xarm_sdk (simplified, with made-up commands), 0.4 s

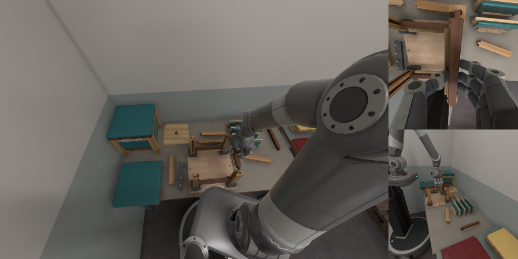R 404 70 274, 3 1 -100, 40 -92 0, 16, tips 0 -20 175, 30 20 178, 0 20 177, -30 20 177. Base. Head 19 55. Camera 9 180 962, 55 18 -82, 32 -95 0
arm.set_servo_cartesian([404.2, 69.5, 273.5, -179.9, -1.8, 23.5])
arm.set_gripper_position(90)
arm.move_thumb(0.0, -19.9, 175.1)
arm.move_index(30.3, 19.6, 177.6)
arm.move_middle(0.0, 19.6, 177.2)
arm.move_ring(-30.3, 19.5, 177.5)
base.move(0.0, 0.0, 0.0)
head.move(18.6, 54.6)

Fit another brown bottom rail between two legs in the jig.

arm.set_servo_cartesian([401.0, 67.7, 263.5, -180.0, -2.2, 23.5])
arm.set_gripper_position(9)
arm.move_thumb(0.0, 4.8, 163.8)
arm.move_index(30.3, 6.7, 172.8)
arm.move_middle(0.0, 6.8, 172.4)
arm.move_ring(-30.3, 6.7, 172.7)
base.move(0.1, 0.0, 0.0)
